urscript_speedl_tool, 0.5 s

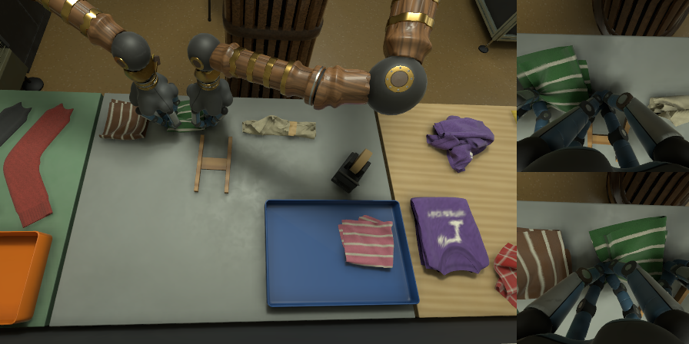R -242 778 489, 4 100 1, 73 -3 -68, 7, tips 0 -5 181, 10 3 177, 1 21 174, -7 5 182. L -97 779 496, -3 100 0, 68 2 73, 4, tips 0 7 180, 6 -5 182, 0 -17 172, -7 -5 182. Base. Camera 800, 6 93 37, 100 -7 0

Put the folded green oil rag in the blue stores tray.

speedl(in_tool([0.008, 0.010, 0.000, -0.07, 0.06, 0.00]), a=5) # right
rq_move(255) # right
set_thumb([0.000, 0.000, 0.000]) # right
set_index([0.000, 0.000, 0.000]) # right
set_middle([0.000, 0.000, 0.000]) # right
set_ring([0.000, 0.000, 0.000]) # right
speedl(in_tool([0.007, -0.007, 0.000, 0.06, 0.05, 0.00]), a=5) # left
rq_move(255) # left
set_thumb([0.000, 0.000, 0.000]) # left
set_index([0.000, 0.000, 0.000]) # left
set_middle([0.000, 0.000, 0.000]) # left
set_ring([0.000, 0.000, 0.000]) # left
set_base([0.000, 0.000, 0.000])
